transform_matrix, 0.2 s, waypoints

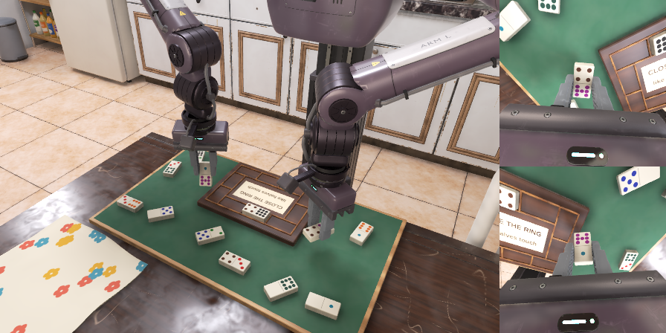R 405 -125 846, -10 -6 -99, 47 -88 0, 27. L 428 163 831, 0 0 -100, -53 -85 0, 27. Base. Camera 947 323 1354, -69 -42 -58, -52 85 0
right matrix: 0.878 0.468 -0.098 0.405 0.465 -0.884 -0.057 -0.125 -0.114 0.005 -0.993 0.846; gripper: 0.027
left matrix: 0.849 -0.528 -0.003 0.428 -0.528 -0.849 -0.002 0.163 -0.002 0.004 -1.000 0.831; gripper: 0.027
base: 0.000 0.000 0.000

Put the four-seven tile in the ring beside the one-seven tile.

right matrix: 0.919 0.372 0.130 0.402 0.368 -0.928 0.050 -0.119 0.139 0.002 -0.990 0.847; gripper: 0.000
left matrix: 0.957 -0.290 0.003 0.427 -0.290 -0.957 0.003 0.150 0.003 -0.003 -1.000 0.831; gripper: 0.000
